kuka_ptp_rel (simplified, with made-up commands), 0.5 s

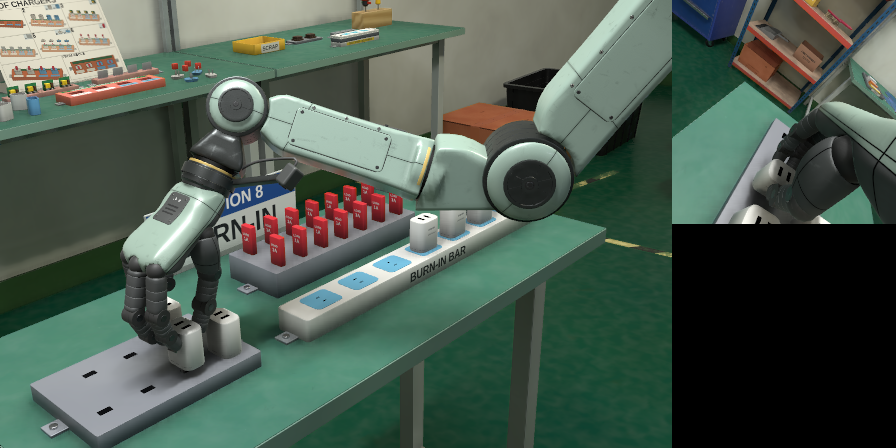R joints -19 30 79 28 -84 -49, 641 306 79, 0 0 -100, 32 95 0, 24, tips 20 35 148, 31 78 150, 8 78 149, -13 48 76. Torso joints 677. Camera 119 976 540, 40 -84 -38, -91 -42 -3

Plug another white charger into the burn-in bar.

PTP_REL {A1 1.38, A2 -0.58, A3 13.92, A4 -2.45, A5 -9.50, A6 10.88}
GRIP(8.9)
SET_index({index_x 0.0, index_y -1.0, index_z 0.1})
SET_ring({ring_x 0.0, ring_y 1.0, ring_z -3.8})
